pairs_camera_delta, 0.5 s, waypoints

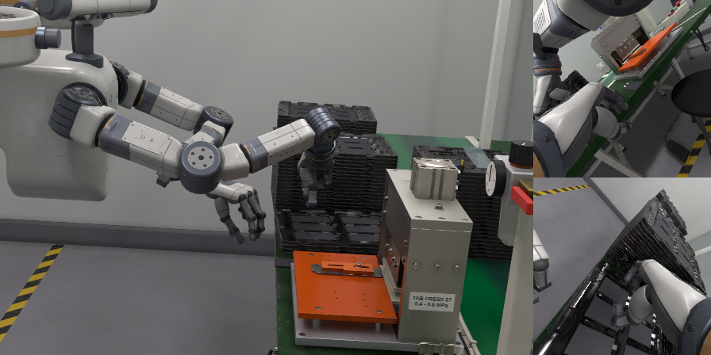R 92 58 1784, 2 96 27, -7 -27 96, 31, tips 16 15 108, 16 78 108, 6 44 74, -10 41 65, -21 39 58. L -41 120 1696, 34 94 3, -78 27 57, 22, tips 15 -29 124, 23 -65 125, 6 -65 125, -10 -40 66, -21 -39 59. Camera 620, 6 -96 -29

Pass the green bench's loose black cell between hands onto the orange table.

R: position x=-4 y=+3 z=-12 rotation rx=+0.1 ry=+7.1 rz=+2.5 grip=+3 thumb thumb_x=-1 thumb_y=-2 thumb_z=+2 index index_x=-1 index_y=+2 index_z=+3 middle middle_x=+0 middle_y=+0 middle_z=+0 ring ring_x=+0 ring_y=+0 ring_z=+1 little little_x=+1 little_y=+0 little_z=+1 | L: position x=+0 y=+0 z=+0 grip=+1 thumb thumb_x=+0 thumb_y=+0 thumb_z=+0 index index_x=+1 index_y=+0 index_z=+0 middle middle_x=+0 middle_y=+0 middle_z=+0 ring ring_x=+0 ring_y=+0 ring_z=+0 little little_x=+0 little_y=+0 little_z=-1
